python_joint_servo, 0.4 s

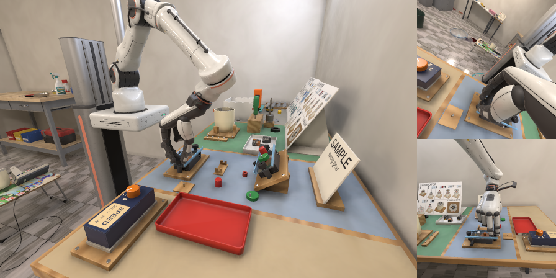R joints 27 46 81 -46 107 131, 487 -296 70, 0 -2 -100, -99 14 0, 13, tips 21 48 176, 34 81 178, 8 83 178, -14 58 85, -30 58 77. Torso joints 559. Base. Camera 775 -805 340, -31 89 -34, 95 32 -3
arm.servo_j([0.474, 0.801, 1.418, -0.808, 1.866, 2.291])
arm.gripper.move(0.013)
arm.move_thumb(0.021, 0.048, 0.176)
arm.move_index(0.034, 0.081, 0.178)
arm.move_middle(0.008, 0.083, 0.178)
arm.move_ring(-0.014, 0.058, 0.085)
arm.move_little(-0.030, 0.058, 0.077)
torso.move(0.559)
base.move(0.000, 0.000, 0.000)

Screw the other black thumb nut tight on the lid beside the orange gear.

arm.servo_j([0.651, 0.851, 1.325, -0.429, 1.921, 2.794])
arm.gripper.move(0.000)
arm.move_thumb(0.021, 0.049, 0.176)
arm.move_index(0.034, 0.079, 0.178)
arm.move_middle(0.008, 0.082, 0.178)
arm.move_ring(-0.014, 0.058, 0.084)
arm.move_little(-0.031, 0.058, 0.076)
